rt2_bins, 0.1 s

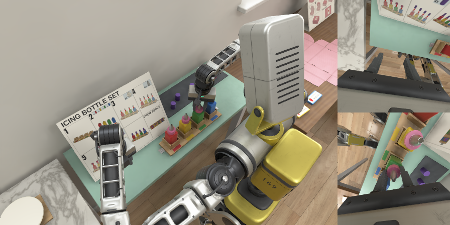R 336 -69 126, 0 0 -100, 78 62 0, 34. L 320 370 193, 1 0 -100, -5 -100 0, 57. Base. Camera -37 497 947, 43 -43 -79, -70 -71 0

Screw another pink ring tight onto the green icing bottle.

0 128 128 128 128 128 124 255 128 128 128 128 128 128 122 128 128 128
